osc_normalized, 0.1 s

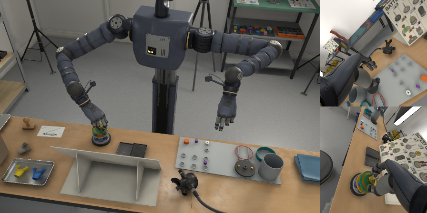R 487 -190 103, 0 -1 -100, 26 97 -1, 30, tips 15 24 124, 24 69 125, 7 69 125, -9 40 64, -22 40 58. L 440 379 234, 0 0 -100, -100 0 0, 31, tips 15 -24 125, 24 -70 126, 6 -70 125, -10 -40 66, -21 -39 59. Base. Camera 1375 335 1112, -73 -18 -66, -26 96 3

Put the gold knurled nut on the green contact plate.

[0.001, 0.002, 0.003, 0.005, -0.002, 0.311, 0.54, 0.000, 0.019, 0.000, 0.000, -0.012, 0.000, 0.000, -0.019, 0.000, 0.000, 0.000, 0.000, 0.000, 0.000, 0.000, 0.000, 0.000, 0.000, 0.000, 0.000, 0.000, 0.37, 0.000, 0.000, 0.000, 0.000, 0.000, 0.000, 0.000, 0.000, 0.000, 0.000, 0.000, 0.000, 0.000, 0.000, 0.000, 0.000, 0.000, 0.000]
